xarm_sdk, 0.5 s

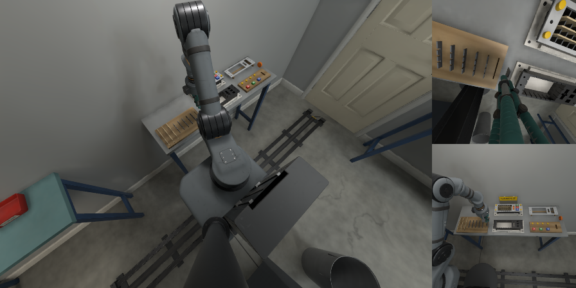R 517 -174 82, 0 0 -100, 87 -49 0, 7. Base. Camera -15 132 799, 32 -27 -91, -64 -77 0
arm.set_servo_cartesian([517.1, -174.0, 81.9, 179.9, 0.0, 60.4])
arm.set_gripper_position(48)
base.move(0.0, 0.0, 0.0)

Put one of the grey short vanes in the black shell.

arm.set_servo_cartesian([508.6, -258.0, 85.7, 180.1, -0.1, 60.3])
arm.set_gripper_position(0)
